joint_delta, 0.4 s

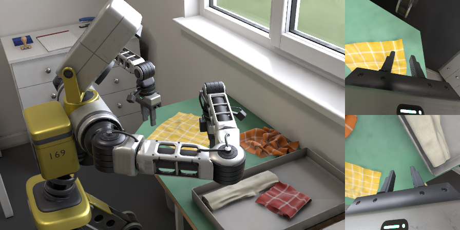R joints 86 41 -77 110 -89 100 93, 406 -143 107, 0 0 -100, -40 -92 0, 41. L joints 104 57 -104 134 94 -83 90, 316 188 72, 1 0 -100, -24 97 0, 40. Torso joints 301. Base. Camera -156 -1078 875, 36 79 -50, 90 -44 -5

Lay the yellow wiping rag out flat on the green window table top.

R497410486423478492576500 L485503504461494500324500 B500500500
